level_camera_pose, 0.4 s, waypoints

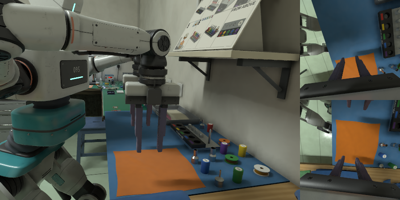R 7 228 475, 0 100 0, 99 0 14, 43. L -24 228 667, 0 100 0, 99 0 14, 43. Base. Camera 326, 1 21 98, 100 -4 0
R502557369500600500599500514043 L494557417500600500599500514043 B500500500

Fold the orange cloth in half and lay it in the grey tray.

R511568361500600500598500522043 L500568409500600500598500521043
